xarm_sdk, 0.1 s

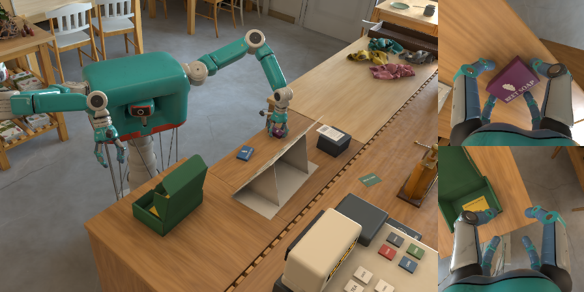R 428 -231 1054, 50 -1 -87, -62 -70 -35, 63, tips 0 -38 123, 38 0 123, 0 38 123, -38 0 123. L 275 618 816, 0 0 -100, -96 -29 0, 77, tips 0 47 124, 42 0 123, 0 -43 123, -42 0 123. Base. Camera 1486 -434 1973, -67 40 -63, 47 88 5
right.set_servo_cartesian([427.9, -230.8, 1054.3, -158.0, -20.7, -49.9])
right.set_gripper_position(422)
right.move_thumb(0.0, -38.2, 123.2)
right.move_index(38.3, 0.0, 123.2)
right.move_middle(0.0, 37.8, 122.7)
right.move_ring(-37.9, 0.0, 123.1)
left.set_servo_cartesian([274.7, 617.9, 816.0, -179.7, 0.1, -73.0])
left.set_gripper_position(519)
left.move_thumb(0.0, 47.2, 123.6)
left.move_index(42.5, 0.0, 123.1)
left.move_middle(0.0, -43.3, 123.2)
left.move_ring(-42.5, 0.0, 123.0)
base.move(0.0, 0.0, 0.0)

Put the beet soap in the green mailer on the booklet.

right.set_servo_cartesian([427.8, -230.8, 1054.3, -158.0, -20.7, -49.9])
right.set_gripper_position(423)
right.move_thumb(0.0, -37.9, 123.2)
right.move_index(38.8, 0.0, 123.1)
right.move_middle(0.0, 38.4, 123.1)
right.move_ring(-37.8, 0.0, 122.8)
left.set_gripper_position(430)
left.move_thumb(0.0, 41.2, 123.1)
left.move_index(30.9, 0.0, 121.6)
left.move_middle(0.0, -31.2, 121.7)
left.move_ring(-30.9, 0.0, 121.5)
